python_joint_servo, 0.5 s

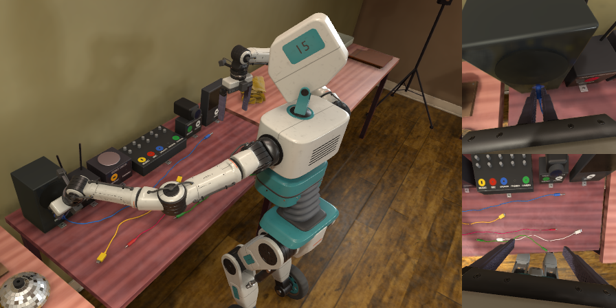R joints 112 8 -80 90 -68 102 -93, 370 26 299, 0 0 -100, 0 -100 0, 128. L joints 32 78 -29 48 94 -57 -28, 468 758 70, 52 11 -85, 20 -98 0, 13. Torso joints 321. Base. Camera -582 1075 1180, 52 -59 -61, -68 -72 11
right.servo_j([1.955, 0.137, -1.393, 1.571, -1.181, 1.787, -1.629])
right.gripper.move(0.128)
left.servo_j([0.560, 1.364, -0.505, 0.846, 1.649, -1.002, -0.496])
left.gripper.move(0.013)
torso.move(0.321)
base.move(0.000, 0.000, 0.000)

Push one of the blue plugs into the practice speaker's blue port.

right.servo_j([1.954, 0.136, -1.393, 1.570, -1.181, 1.786, -1.630])
left.servo_j([0.547, 1.370, -0.498, 0.845, 1.663, -1.000, -0.504])
left.gripper.move(0.000)
base.move(0.000, 0.000, -0.002)
